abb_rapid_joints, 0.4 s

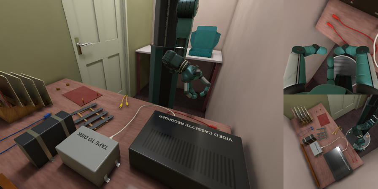R joints 44 -6 129 70 -95 110, 406 -70 99, 50 21 -84, -54 -68 -49, 23, tips 0 -20 137, 17 10 136, -17 10 136. Torso joints 651. Base. Camera 840 -493 438, -82 25 -52, 28 96 1
MoveAbsJ [44.2,-5.5,129.3,70.5,-95.0,110.2], vmax, fine, tool0;
g_MoveTo 22.7;
Set_thumb [0.0,-19.9,136.7];
Set_index [17.0,9.8,136.1];
Set_middle [-16.8,9.7,136.1];
Set_torso [650.7];
Set_base [0.0,0.0,0.0];

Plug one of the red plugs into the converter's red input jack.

MoveAbsJ [43.3,-5.2,128.5,69.5,-94.1,110.4], vmax, fine, tool0;
g_MoveTo 23.3;
Set_thumb [0.0,-20.0,136.7];
Set_index [17.6,10.0,136.3];
Set_middle [-16.8,10.1,136.3];
Set_base [29.2,0.1,0.3];
